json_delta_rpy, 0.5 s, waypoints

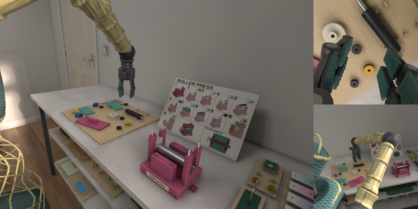R 756 59 158, 0 0 -100, 90 -43 0, 49. Base. Camera 634 -856 442, 30 89 -35, 95 -29 7

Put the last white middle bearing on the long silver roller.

{"arm": {"position": {"x": -25.7, "y": 182.1, "z": -26.2}, "rotation": {"roll": 0.3, "pitch": 0.1, "yaw": 15.4}}, "base": {"forward": 0.2, "left": 0.0, "turn_left": 0.0}}
